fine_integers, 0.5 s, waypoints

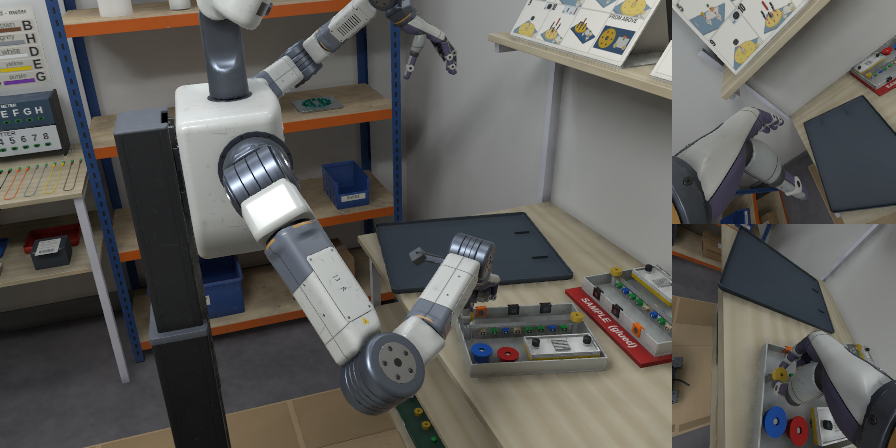R 466 -149 67, 0 0 -100, 56 83 0, 9, tips 15 29 124, 15 62 125, 6 45 63, -10 43 56, -22 41 51. L 551 296 464, 0 0 -100, -100 0 0, 96, tips 15 12 123, 21 -106 124, 4 -106 125, -13 -107 122, -28 -104 102. Base. Camera -8 -1138 814, 19 88 -44, 97 -23 -6
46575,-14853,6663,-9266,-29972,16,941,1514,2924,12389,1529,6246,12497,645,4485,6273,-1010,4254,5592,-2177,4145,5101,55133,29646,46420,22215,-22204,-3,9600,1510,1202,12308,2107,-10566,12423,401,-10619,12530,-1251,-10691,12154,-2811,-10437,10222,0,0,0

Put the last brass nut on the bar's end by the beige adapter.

46688,-14758,6186,-9314,-30123,110,0,1618,3955,12129,1649,5214,12191,642,4489,6266,-1061,4210,5627,-2116,4082,5105,55143,29679,46409,22210,-22202,-2,9600,1510,1202,12308,2107,-10566,12423,401,-10619,12530,-1251,-10691,12154,-2811,-10437,10222,1,5,0
